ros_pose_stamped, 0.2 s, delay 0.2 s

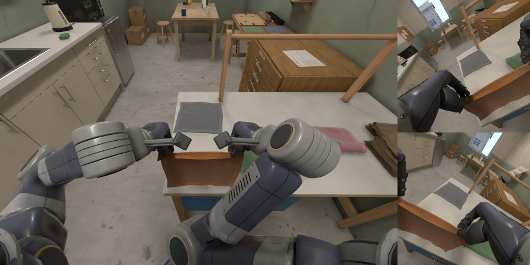R 378 -99 1047, 9 15 -98, 100 0 9, 0, tips 16 37 124, 21 50 126, 7 51 124, -13 47 122, -28 49 110. L 376 87 1047, 10 -16 -98, -100 0 -10, 0, tips 15 -36 124, 21 -51 126, 5 -52 124, -12 -47 122, -28 -49 109. Base. Head 0 48. Camera 112 1 1419, 67 0 -74, 0 -100 0
right_pose: {position: {x: 0.3777, y: -0.0986, z: 1.0469}, orientation: {x: -0.703, y: -0.706, z: -0.087, w: 0.020}}
right_gripper: {position: 0.0000}
right_thumb: {thumb_x: 0.0157, thumb_y: 0.0367, thumb_z: 0.1242}
right_index: {index_x: 0.0214, index_y: 0.0503, index_z: 0.1257}
right_middle: {middle_x: 0.0067, middle_y: 0.0505, middle_z: 0.1238}
right_ring: {ring_x: -0.0125, ring_y: 0.0472, ring_z: 0.1217}
right_little: {little_x: -0.0276, little_y: 0.0491, little_z: 0.1095}
left_pose: {position: {x: 0.3763, y: 0.0868, z: 1.0470}, orientation: {x: 0.701, y: -0.707, z: 0.089, w: 0.021}}
left_gripper: {position: 0.0001}
left_thumb: {thumb_x: 0.0154, thumb_y: -0.0364, thumb_z: 0.1244}
left_index: {index_x: 0.0211, index_y: -0.0514, index_z: 0.1260}
left_middle: {middle_x: 0.0052, middle_y: -0.0515, middle_z: 0.1240}
left_ring: {ring_x: -0.0125, ring_y: -0.0472, ring_z: 0.1218}
left_little: {little_x: -0.0276, little_y: -0.0493, little_z: 0.1091}
base: {forward: 0.0000, left: 0.0000, turn_left: 0.000}
head: {pan: 0.000, tilt: 0.838}

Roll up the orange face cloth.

right_pose: {position: {x: 0.3776, y: -0.0988, z: 1.0470}, orientation: {x: -0.703, y: -0.706, z: -0.087, w: 0.020}}
right_thumb: {thumb_x: 0.0216, thumb_y: 0.0792, thumb_z: 0.0991}
right_index: {index_x: 0.0184, index_y: 0.0244, index_z: 0.1120}
right_middle: {middle_x: 0.0051, middle_y: 0.0408, middle_z: 0.1183}
right_ring: {ring_x: -0.0124, ring_y: 0.0468, ring_z: 0.1211}
right_little: {little_x: -0.0271, little_y: 0.0496, little_z: 0.1094}
left_pose: {position: {x: 0.3763, y: 0.0872, z: 1.0470}, orientation: {x: 0.701, y: -0.707, z: 0.089, w: 0.020}}
left_gripper: {position: 0.0000}
left_thumb: {thumb_x: 0.0211, thumb_y: -0.0794, thumb_z: 0.0989}
left_index: {index_x: 0.0182, index_y: -0.0236, index_z: 0.1113}
left_middle: {middle_x: 0.0050, middle_y: -0.0420, middle_z: 0.1186}
left_ring: {ring_x: -0.0123, ring_y: -0.0477, ring_z: 0.1212}
base: {forward: 0.0000, left: -0.0001, turn_left: 0.000}
head: {pan: 0.001, tilt: 0.838}
